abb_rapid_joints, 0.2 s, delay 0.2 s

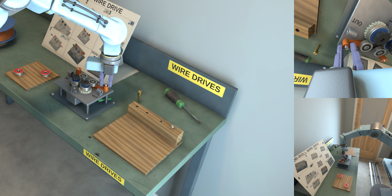R joints -19 58 -39 75 17 71 98, 682 -11 89, -1 -1 -100, -61 79 0, 18. Torso joints 520. Base. Camera -2 -619 707, 68 44 -59, 62 -77 14
MoveAbsJ [-19.1,57.6,-38.9,75.1,17.2,71.2,98.0], vmax, fine, tool0;
g_MoveTo 17.5;
Set_torso [520.0];
Set_base [0.0,0.0,0.0];

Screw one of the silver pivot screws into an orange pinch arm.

MoveAbsJ [-12.3,54.5,-24.1,73.9,4.7,67.0,55.0], vmax, fine, tool0;
